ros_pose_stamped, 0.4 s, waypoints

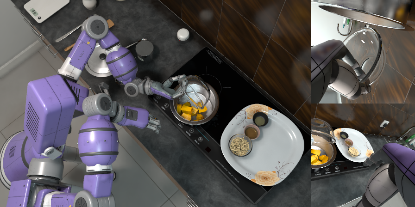R 414 75 412, 0 0 -100, 100 0 0, 96, tips 15 -12 123, 21 106 124, 4 106 125, -13 107 122. L 558 314 279, 74 39 55, -63 69 35, 0, tips 14 -36 124, 17 -50 124, 4 -52 125, -12 -55 120. Camera 578 -305 1534, -10 37 -92, 100 6 -8
right_pose: {position: {x: 0.4136, y: 0.0747, z: 0.4123}, orientation: {x: 0.707, y: 0.707, z: 0.000, w: 0.000}}
right_gripper: {position: 0.0960}
right_thumb: {thumb_x: 0.0149, thumb_y: -0.0120, thumb_z: 0.1231}
right_index: {index_x: 0.0211, index_y: 0.1056, index_z: 0.1242}
right_middle: {middle_x: 0.0039, middle_y: 0.1063, middle_z: 0.1253}
right_ring: {ring_x: -0.0126, ring_y: 0.1067, ring_z: 0.1216}
left_pose: {position: {x: 0.5584, y: 0.3141, z: 0.2788}, orientation: {x: -0.012, y: 0.474, z: 0.391, w: 0.789}}
left_gripper: {position: 0.0000}
left_thumb: {thumb_x: 0.0143, thumb_y: -0.0363, thumb_z: 0.1243}
left_index: {index_x: 0.0169, index_y: -0.0496, index_z: 0.1243}
left_middle: {middle_x: 0.0036, middle_y: -0.0522, middle_z: 0.1252}
left_ring: {ring_x: -0.0117, ring_y: -0.0548, ring_z: 0.1196}

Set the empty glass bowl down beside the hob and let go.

right_pose: {position: {x: 0.4132, y: 0.0745, z: 0.4124}, orientation: {x: 0.707, y: 0.707, z: 0.000, w: 0.000}}
left_pose: {position: {x: 0.5665, y: 0.3299, z: 0.2832}, orientation: {x: -0.094, y: 0.574, z: 0.368, w: 0.725}}
left_gripper: {position: 0.0002}
left_thumb: {thumb_x: 0.0206, thumb_y: -0.0703, thumb_z: 0.1075}
left_index: {index_x: 0.0192, index_y: -0.0349, index_z: 0.1178}
left_middle: {middle_x: 0.0046, middle_y: -0.0421, middle_z: 0.1200}
left_ring: {ring_x: -0.0113, ring_y: -0.0507, ring_z: 0.1178}
